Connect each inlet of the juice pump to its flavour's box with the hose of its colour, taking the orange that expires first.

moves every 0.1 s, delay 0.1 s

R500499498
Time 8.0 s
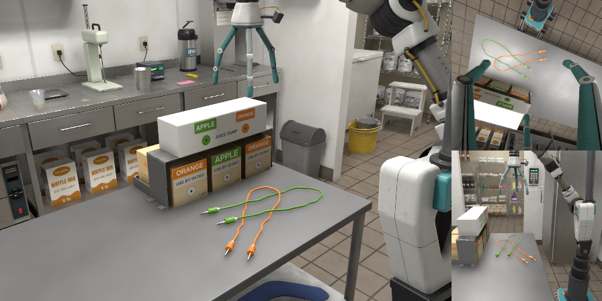C522 R510557513500600500415500447175t500404700i583548700m417548700e597511496

R500500498t500506500i495497500m505497500
R500501498t500512500i490494500m510494500e499503505
Rt500512500i490494500m510494500e499504506
Rt500511500i491495500m509495500
Rt500511500i490495500m510495500
Rt500511500i491495500m509495500
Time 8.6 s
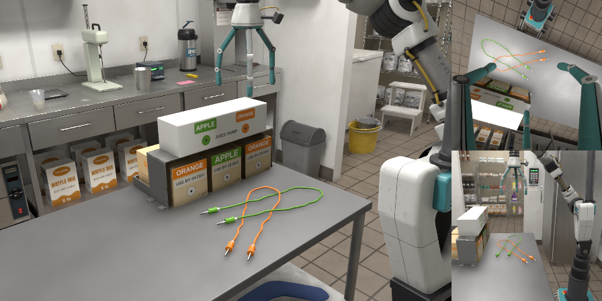C522 R511557513500600500415500447151t500419700i571541700m429541700e597512497

Rt500511500i491495500m509495500
Rt500511500i491494500m509494500
Rt500511500i491494500m509494500
Rt500511500i490494500m510494500
R499499497t500511500i490495500m510495500
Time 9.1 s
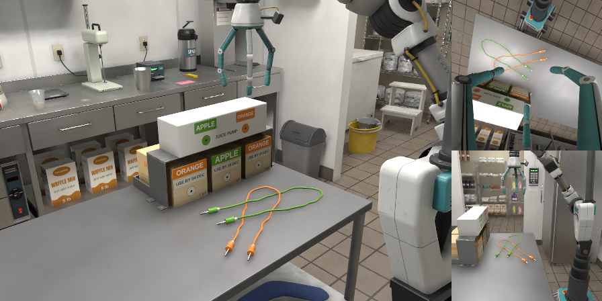C522 R511557513500600500415500447114t500438700i556532700m444532700e597512497

Rt500511500i490495500m510495500
Rt500512500i490494500m510494500
R499499497t500512500i490494500m510494500
Rt500512500i490494500m510494500
Rt500512500i489494500m511494500
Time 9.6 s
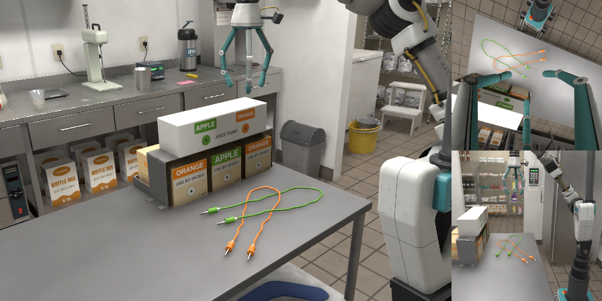C522 R510557512500600500415500447077t500457700i540523700m460523700e597512497

R500499498t500512500i489494500m511494500
Rt500506500i489494500m511494500
Rt500506500i495497500m505497500
Rt500504500i495497500m505497500
R498503500500501500500t500507498i493496498m507496498
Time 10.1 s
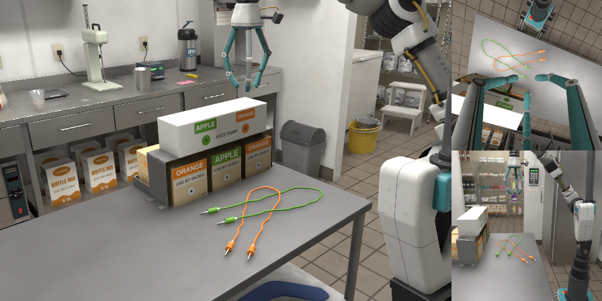C522 R510557512500600500415500447042t500472700i524514700m476514700e597512497

R496510504499502501500t500516495i481489493m519489493
R493519509498503503500t500499500i501500500m499500500e502509520
R490528514497505504500t500494502i506503502m494503502e504515529
R487537517497506505500e506520537
R485545518496507507500i503502501m497502501e508525543
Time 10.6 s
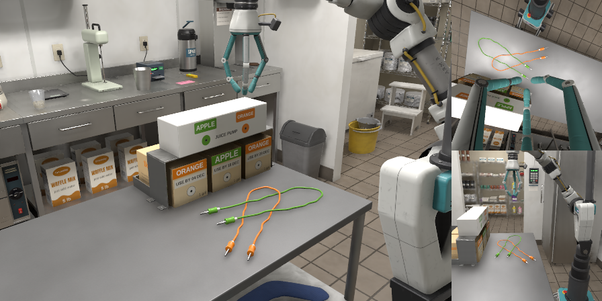C522 R508562515498600498413497450030t500478699i518510698m482510698e598514502

R482552517494508509500e511531548
R482558516493510511500e514538554
R481563513491511512500e517545556
R481565508489511514500e521552558
R482564502487512516500e525558557
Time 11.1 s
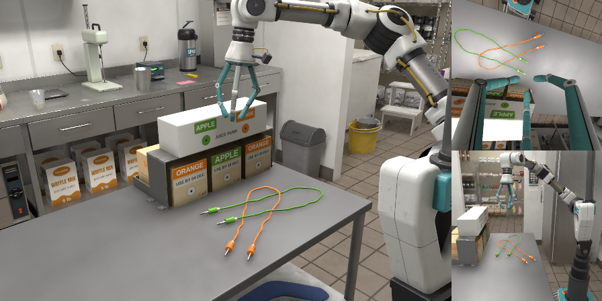C522 R501584522485598490409483462035t500476699i521512699m479512699e602526521

R484562497486513518500e530565556
R488559494484514518500e532571552
R493557494483516515500e532576546
R499557496482518512500e531577538
R505558499483520508500e532576531
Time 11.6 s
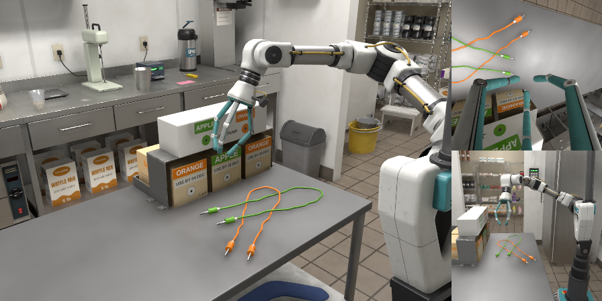C522 R493609521461589476411457485035t500476699i521512699m479512699e613552543

R510559501483521505500e533578525
R513556502483522503500e532575518
R515552500483521502500e532573512
R516548498483520502500e534568507
R517544496484519502500e535563503
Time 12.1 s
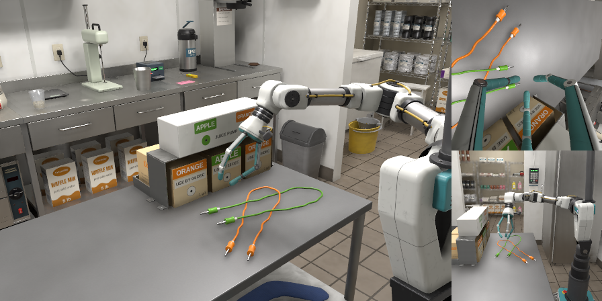C522 R496632522447579469415452522035t500476699i521512699m479512699e625582553

R517539495485518502500e534557499
R517533494487516502500e533550496
R517528493488515502500e531543494
R515523493490513502500e528536494
R513518493491510501500e524530494
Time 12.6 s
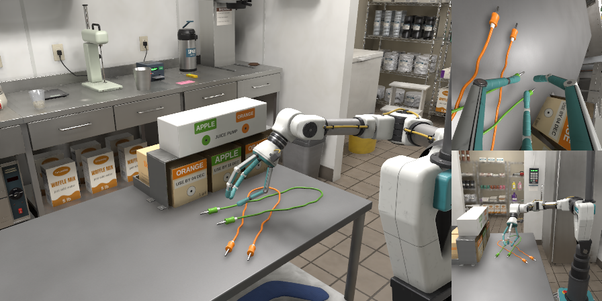C522 R502647520437571468426457552035t500476699i521512699m479512699e638604553

R510514494493508501500e519523494
R508509495494506501500e514517495
R505506496
hold
hold
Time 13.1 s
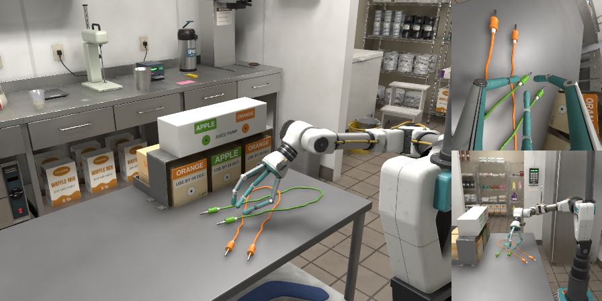C522 R506653519433567469433462564035t500476699i521512699m479512699e646613551

hold
hold
R493508499500499499500
R485517498500498499500
R481522495500497499500
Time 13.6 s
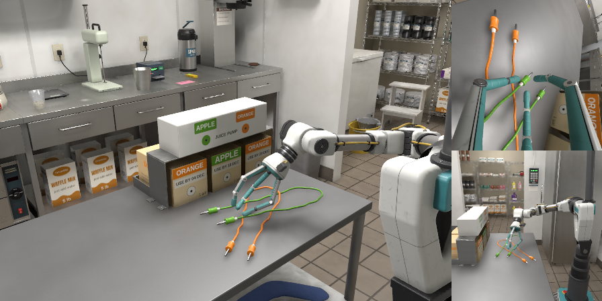C522 R505654518433567468433463564035t500476699i521512699m479512699e645614551

R481521494
R486517494
R492513495t500502500i498499500m502499500
R496509497t500508500i493496500m507496500
R499506498t500511500i490494500m510494500
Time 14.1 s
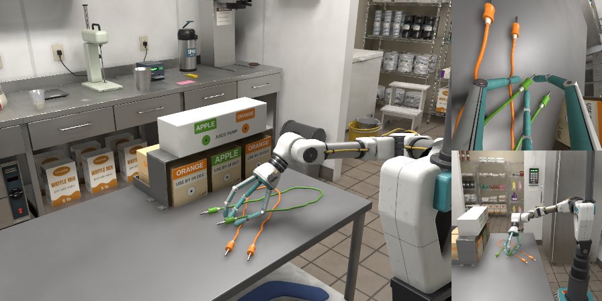C522 R500662516434567466431463563028t500481699i518511699m482511699e639618550

R499505499t500505501i494497500m505496500
R499504499t500504498i493496497m507494497
Rt500509496i485491493m515489493
Rt500514494i480488491m521485490
R500500499m519486491
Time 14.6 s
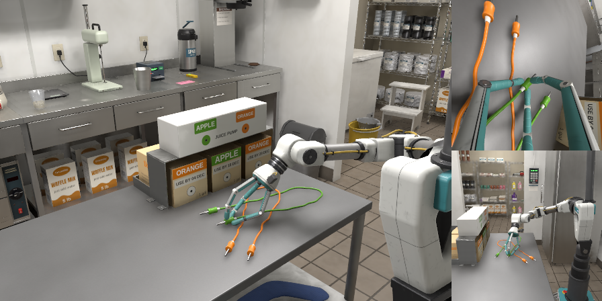C522 R499662516434567466431463563016t500486698i514507699m488509698e638619550

R501497499i479490491
R501491499m517485492
R501487499i481492493
R500483499t500511496i487494496m514486493
R500483498t500509497i493497498m512489494
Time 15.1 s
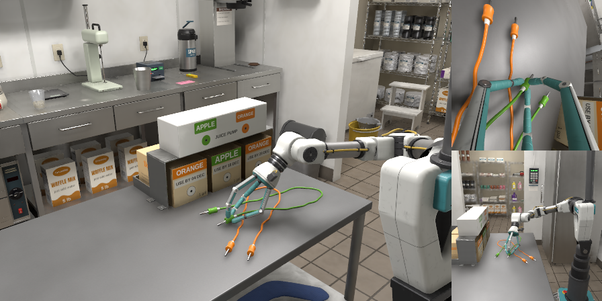C522 R499659516434567467431463563014t500486698i509506697m488509699e638617550

R500487499
Rm512489494
Rm512488494
hold
hold
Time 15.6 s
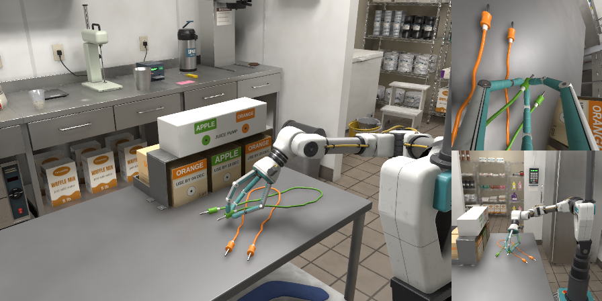C522 R499656517434567467431463563014t500486698i510506697m487508699e638616551

R503489496501501500500t500511496i492495497m514487493
R506480495501503500500t500512496i491494497m516486493
R509480501501510499500
R510487509500516497500m516486492e513494501
R509495516500521496500t500513496
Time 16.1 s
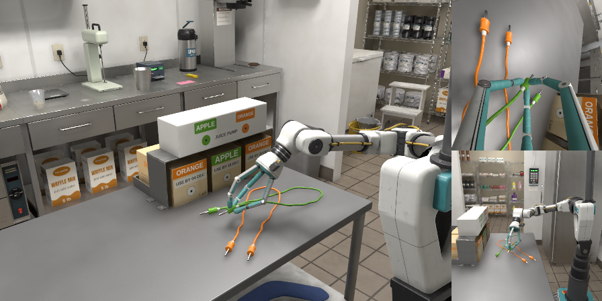C522 R501652517432568471435463566014t500486698i509505697m487508699e640614551

R509497521500524496500
R508499522501525497500
R508499522501525497500
R508499522501525498500
R507499521502524499500
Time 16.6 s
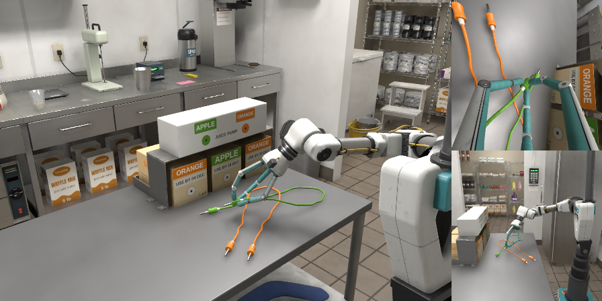C522 R505651529430572497461466586014t500486698i509505697m487508699e643616550

R507500521502524500500
R507500521502524502500t499513496i492495497m516485492e499512496
R508499521503524503500
R508500521503524505500
R508500521504524506500
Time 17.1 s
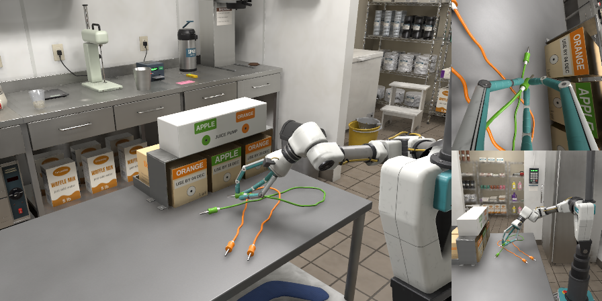C522 R508652538432570520489463592014t500486698i509505697m487507699e642620549

R507501520505524507500
R507501520506523508500t499514495i493495497m517485491
R506501520506523509500e495522490
R507501520506523509500
R506501520506522509500t499514495i494495498
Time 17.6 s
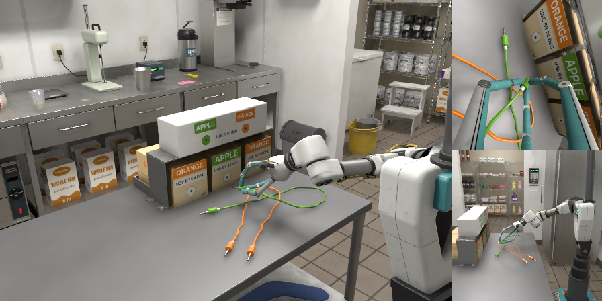C522 R511652549435561546523458588014t500486698i510505697m487507698e641629545

R503502520506520508500
R499502521505518507500
R493503522503512505500
R488504521502507503500e490502498
R486503518t499514495i494496498m517484491
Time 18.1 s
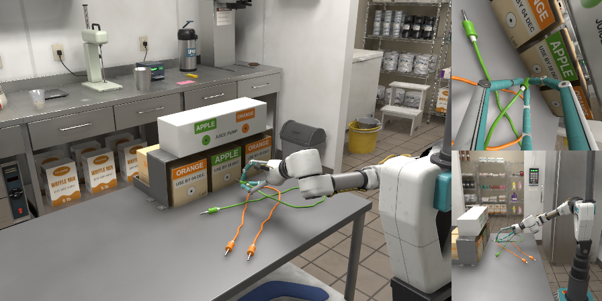C522 R511652560443552564548457577014t500486698i510505698m487507698e635637541

R488502513
R493501507
Rt499514495i495496499
R499499500
hold
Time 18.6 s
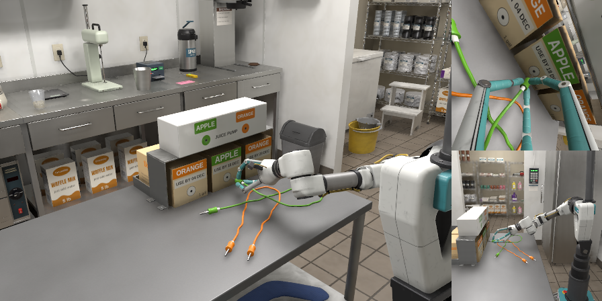C522 R508653564444551565549457576014t500486698i510505698m487507698e633636541

hold
R499499500
R497500501
R496501503t499515495i495497498m517483491
R495501504500499500500
R495501504
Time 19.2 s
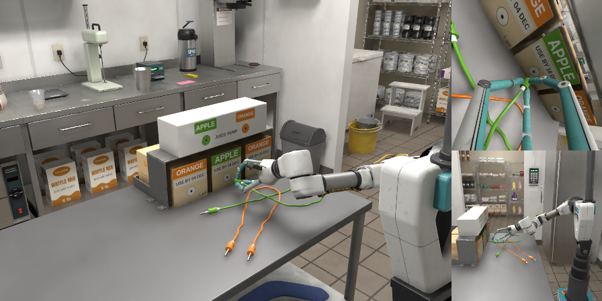C522 R507654565444551565549457576014t500486698i510505698m487507698e633636541

R495500504
R495500504501499500500
R495500504
R495500504
R495500503
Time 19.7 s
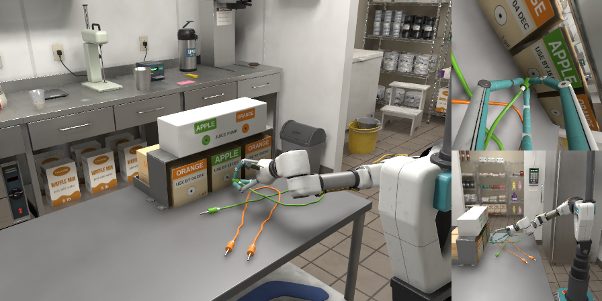C522 R505655567443551565548457576014t500486698i510505698m487507698e632636541

R496499503
R496499503
R496498503e501496503
R496499503
R496499503
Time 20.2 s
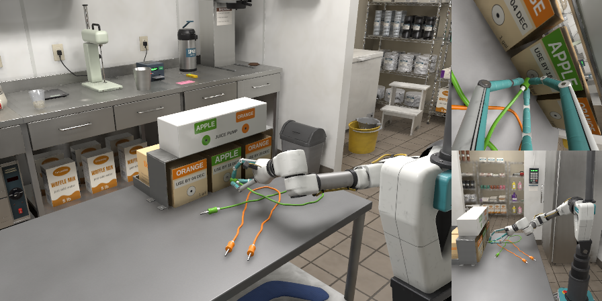C522 R503655569443550565548457576014t500486698i510505698m487507698e631635542

R496499504
R495499504
R495499505t499515495i496496499m518482490
R494499506t499517494i493494498m521481489
R494499506t499520492i490493496m524480487
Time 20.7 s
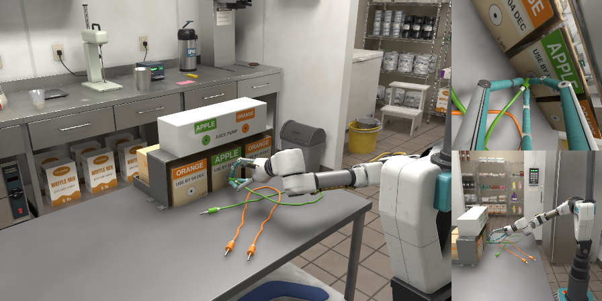C522 R502655570443550565548457576014t500486698i510505698m486507698e630635542

Rt499521492i488492495m525479486
Rt499520493
Rt499519493i489492496m524480487
Rt499519493i490492496
Rt499519493
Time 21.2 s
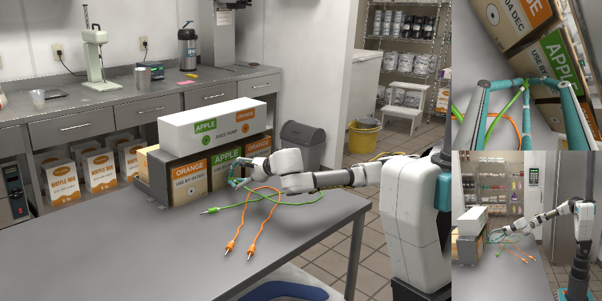C522 R501655572443551565548457576014t500486698i509505697m486506698e629635542

Rt499517494i491493497m522482489
Rt499508498i496497499m510492496
R499500501t500499500i501500500m500500501
R499500500i501501500m499501500
R500500499t500499500i502501500m499501500
R501499498t500499499i502502500m499501499
R501499497i502501500
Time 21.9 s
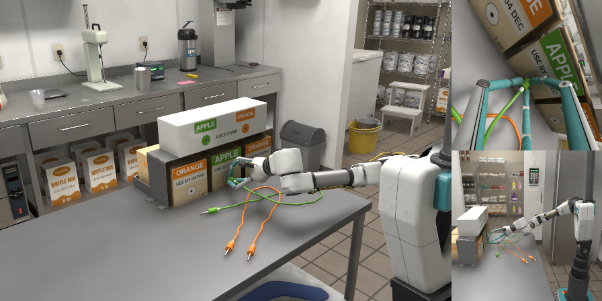C522 R501655572443550565548457576018t500483698i511506697m484508699e629635542

R503500495502500502500t500499500
R506501491504500504500
R509502488506500506500
R511502486507500506500t500499501i504503501m499501501e518512494
R511503486508500506500t500498501i505503502e517512494
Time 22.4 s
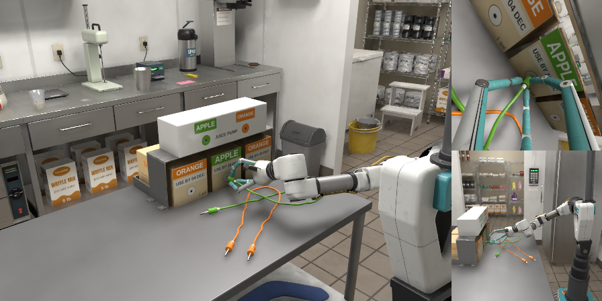C522 R503655570441545567550456574021t500482698i512507697m483508698e632637541

R508502488508500507500t500497501i502502502m500502501e515511494
R505502491507500505500t500503501i498499501m504499500
R502500496t500503501i496498500m504498500
R500500498t500504500i496497500m504498500
R499499500t500505500i496498500m504498500
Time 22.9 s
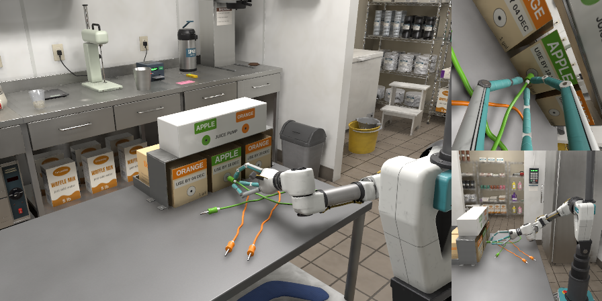C522 R506655567438535570553453570019t500483700i513508699m486508699e637641538

R498499500t500505500i496498500m504498500
Rt500505500i496498500m504498500
R497498502t500505500i496498500m504498500
R496498504t500505500i496498500m504498500
R495497506t500501500i496498500m500499500
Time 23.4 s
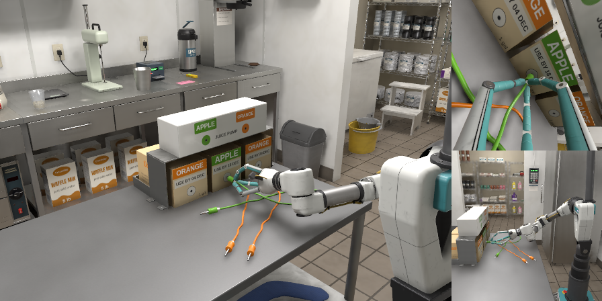C522 R505655567438535570553453570006t500490700i507504699m491506700e636642538

R493497509500500501500t500506498i494497498m507496498
R492498511t500514495i487492494m517490493
R491499512t500520492i482489491m526485488
R489499514500500500500t500517493i487492494m522488490
R488498516t500511496i494496498m516492494
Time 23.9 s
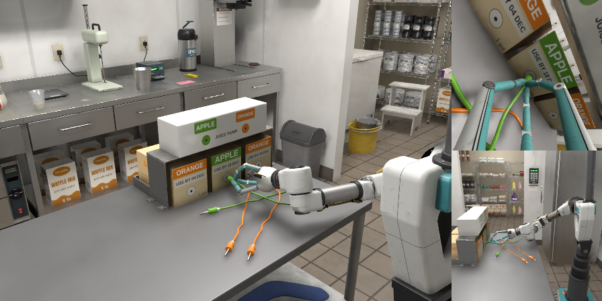C522 R504654569437535570553453571002t500491699i500501697m489505700e635641538

R490499514t500507498i497498499m513494496e496494504
Rt500507498
hold
hold
R498501503
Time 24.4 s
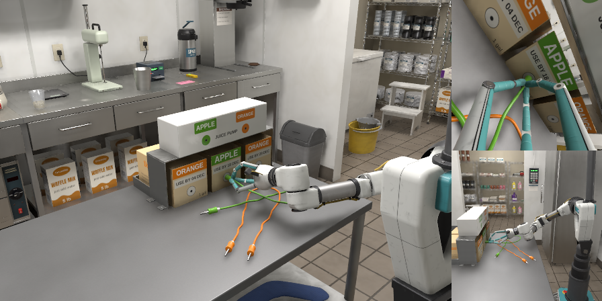C522 R502654571437535570553454571002t500491699i500501697m488505700e634640539

R500503500
R501504497
R502505495
R503504494t500509497i494496498m514492494
R504504494t500510497i493494497m515491494
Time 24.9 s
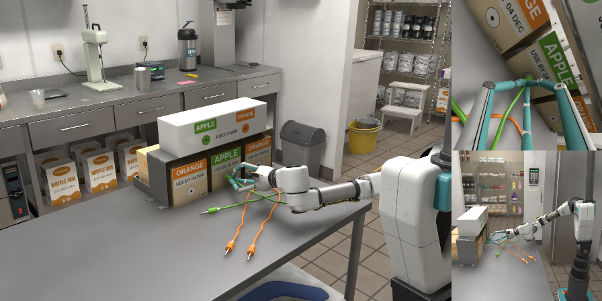C522 R502655570438534570554453570002t500492699i502502697m490507700e634641539

R504503494t500510496i491493496m516490493
R504503495t500511496i489492495m516489493
Rt500512495i488491494m517488492
Rt500513495i486490493m517487492
Rt500515494i485490492m516486491
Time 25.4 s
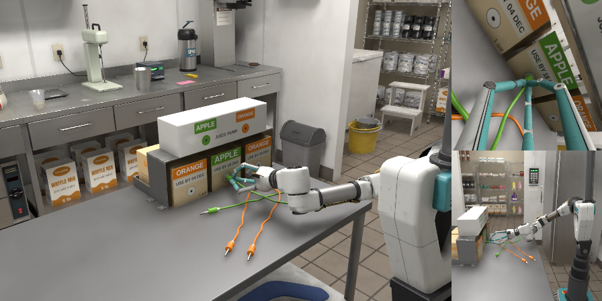C522 R502655570437534570554453570000t500493699i502502698m496507699e635641538

Rt500516494i484489492m517485491
R503503496t500513495i487492493m513486492
R503502497t500499498i499502498m498496498
R503501497t500486500i513510501m484504501
R503500496t500483501i518513503m479506503
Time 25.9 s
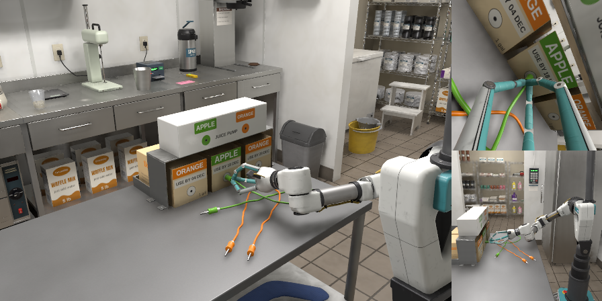C522 R503655569438534570554453570004t500489698i506501696m496507697e636642538

R504494494t500486502i516511503m481505503
R507486490m491503501e504494504
R509478486500499499500m498501500e506490506
R511472482499497498500e508486509
R510474481497493495500
